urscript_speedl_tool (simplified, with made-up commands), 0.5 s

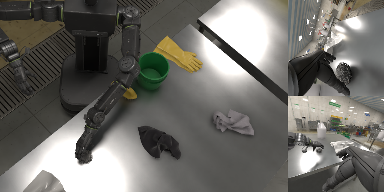R -323 1586 828, 57 81 -11, 1 -14 -99, 81, tips 13 -10 103, 18 89 104, 3 90 105, -11 90 102, -24 88 86. L -61 1761 561, 17 89 -43, 70 20 69, 81, tips 13 10 103, 18 -89 104, 3 -90 105, -11 -90 102, -24 -88 86. Camera 1811, 12 89 45, 99 -13 0

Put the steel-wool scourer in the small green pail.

right: speedl(in_tool([0.000, 0.000, 0.000, 0.00, 0.00, 0.00]), a=5)
right: rq_move(0)
right: set_thumb([0.000, 0.000, 0.000])
right: set_index([0.000, 0.000, 0.000])
right: set_middle([0.000, 0.000, 0.000])
right: set_ring([0.000, 0.000, 0.000])
right: set_little([0.000, 0.000, 0.000])
left: speedl(in_tool([0.002, -0.003, 0.071, -0.01, -0.02, 0.06]), a=5)
left: rq_move(0)
left: set_thumb([0.000, 0.000, 0.000])
left: set_index([0.000, 0.000, 0.000])
left: set_middle([0.000, 0.000, 0.000])
left: set_ring([0.000, 0.000, 0.000])
left: set_little([0.000, 0.000, 0.000])
